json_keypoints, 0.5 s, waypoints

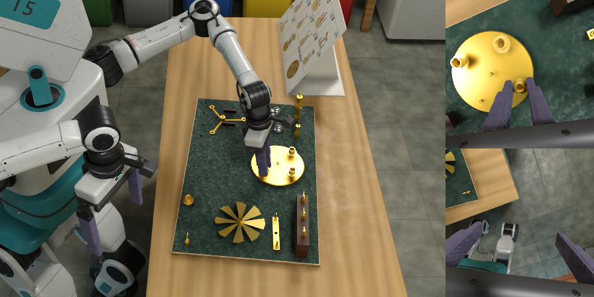R 398 -187 1198, 0 0 -100, 0 -100 0, 128. L 501 331 912, 16 3 -99, 16 -99 0, 24. Base. Camera 888 -716 2137, -31 62 -72, 88 47 2
{"right": {"points": [397.7, -187.5, 1317.6, 398.0, -113.3, 1197.7, 397.9, -261.3, 1197.4]}, "left": {"points": [482.1, 327.7, 1029.9, 505.0, 308.9, 911.5, 497.9, 352.9, 911.5]}, "base": [0.0, 0.0, 0.000]}

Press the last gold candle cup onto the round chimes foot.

{"right": {"points": [397.9, -187.7, 1317.1, 398.2, -113.5, 1197.2, 398.0, -261.5, 1196.9]}, "left": {"points": [477.2, 322.0, 1053.7, 500.6, 298.6, 935.2, 491.9, 352.3, 935.4]}}
